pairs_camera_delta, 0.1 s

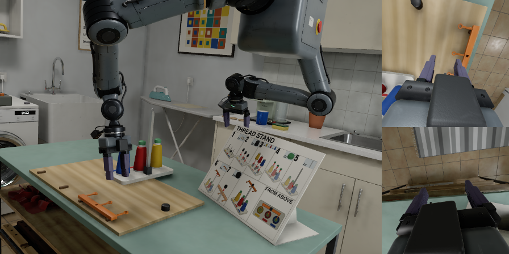R 211 -4 1516, 9 91 40, 77 19 -60, 94. L -235 153 1056, 6 100 4, -68 7 -73, 48. Base. Camera 1280, 10 -98 -19

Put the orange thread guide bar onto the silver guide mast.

R: position x=+0 y=+0 z=+0 | L: position x=-18 y=+23 z=-34 rotation rx=-6.1 ry=+0.5 rz=-6.0 | base forward=+0 left=+0 turn_left=+0.0
